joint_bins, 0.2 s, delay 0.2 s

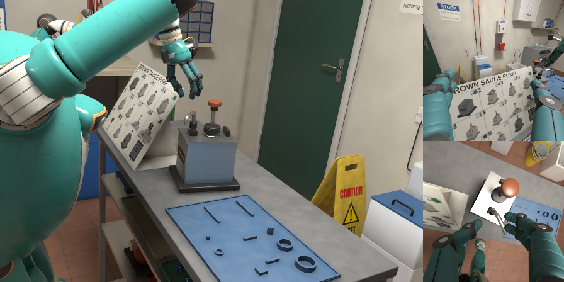R joints 133 35 -92 98 -75 80 -28, 432 30 281, 35 -8 -93, 38 -90 22, 38, tips 0 -28 146, 12 27 147, -12 27 146. L joints -9 46 73 134 -75 73 -102, 302 429 350, 90 -39 -17, -40 -92 -1, 126, tips 0 75 145, 12 -74 147, -12 -74 147. Torso joints 482. Base. Camera 36 -1004 559, 40 85 -35, 92 -39 10

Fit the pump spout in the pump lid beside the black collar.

113 128 136 110 143 142 75 77 128 128 128 128 128 128 128 128 128 128 128 128 128 128 128 128 255 128 128 128 128 128 128 128 128 128 128 128 128 128
